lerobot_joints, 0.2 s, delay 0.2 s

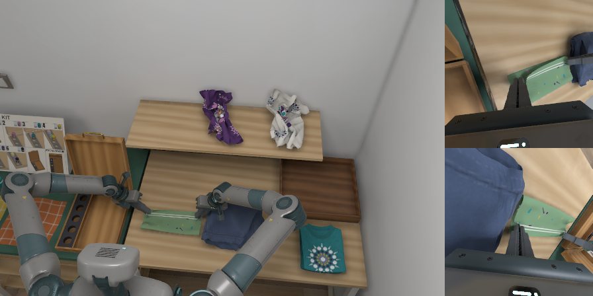R joints 100 40 -124 104 -73 36 39, 606 -127 30, 7 47 -88, -22 87 44, 3. L joints 101 39 -124 108 97 -34 56, 604 110 34, 12 -46 -88, -13 -89 44, 2. Torso joints 641. Base. Camera -332 -358 1637, 64 8 -76, 11 -99 -1
{"right_j1.pos": 100.2, "right_j2.pos": 39.9, "right_j3.pos": -124.0, "right_j4.pos": 104.2, "right_j5.pos": -72.9, "right_j6.pos": 35.8, "right_j7.pos": 38.9, "right_grip.pos": 2, "left_j1.pos": 100.8, "left_j2.pos": 38.7, "left_j3.pos": -123.8, "left_j4.pos": 107.6, "left_j5.pos": 97.3, "left_j6.pos": -34.1, "left_j7.pos": 55.7, "left_grip.pos": 1, "t1.pos": 641.1, "forward.pos": 0.0, "left.pos": 0.0, "turn_left.pos": 0.0}

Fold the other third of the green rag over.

{"right_j1.pos": 101.7, "right_j2.pos": 39.6, "right_j3.pos": -126.0, "right_j4.pos": 105.7, "right_j5.pos": -75.9, "right_j6.pos": 33.6, "right_j7.pos": 46.2, "right_grip.pos": 4, "left_j1.pos": 99.8, "left_j2.pos": 39.6, "left_j3.pos": -122.0, "left_j4.pos": 109.4, "left_j5.pos": 90.1, "left_j6.pos": -35.2, "left_j7.pos": 67.4, "left_grip.pos": 0, "t1.pos": 640.6, "forward.pos": 0.0, "left.pos": 0.0, "turn_left.pos": 0.0}
